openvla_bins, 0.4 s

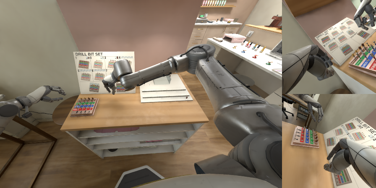R -197 -15 623, -5 68 73, -85 -41 32, 7, tips 16 34 134, 17 67 135, 7 47 80, -11 43 71. L -518 13 613, 21 20 96, -30 95 -13, 15, tips 16 -35 134, 24 -66 136, 6 -66 135, -11 -67 131. Base. Head -14 45. Camera 521, 0 -70 -71

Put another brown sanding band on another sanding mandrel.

204 125 130 127 113 112 17 128 128 128 128 128 128 128 128 128 128 128 128 128 128 128 128 128 128 35 128 128 128 128 128 128 128 128 128 128 128 128 128 128 128 128 128
